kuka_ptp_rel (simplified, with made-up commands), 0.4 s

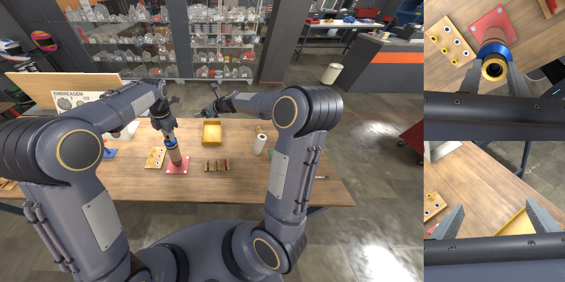R joints -21 32 -22 89 56 27 97, 647 -101 1047, 64 49 -59, 61 -79 0, 90. L joints -37 37 -22 75 -6 77 149, 509 77 1039, 0 0 -100, -77 -64 0, 35. Torso joints 487. Base. Head -12 49. Camera 49 -17 1498, 64 -14 -75, -22 -98 0

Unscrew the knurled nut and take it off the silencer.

R: PTP_REL {A1 0.00, A2 -0.03, A3 0.02, A4 0.05, A5 0.02, A6 -0.02, A7 -0.03}
L: PTP_REL {A1 -0.47, A2 0.39, A3 -1.00, A4 -0.36, A5 0.80, A6 0.45, A7 5.22}
L: GRIP(47.1)
